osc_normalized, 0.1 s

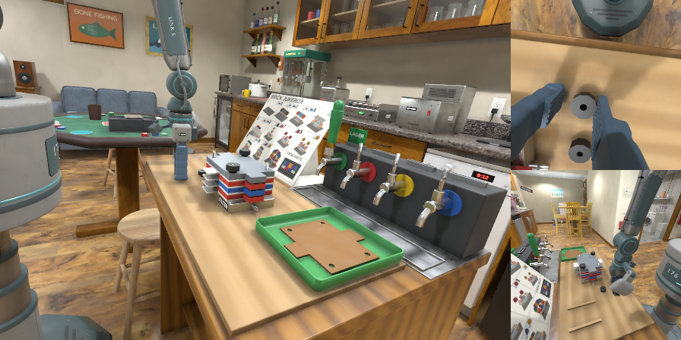R 465 -84 25, 0 0 -100, 24 97 0, 42. Camera 228 -828 295, 53 79 -30, 84 -53 10

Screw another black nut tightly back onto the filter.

[0.000, 0.000, 0.003, 0.000, 0.000, 0.000, 0.97]
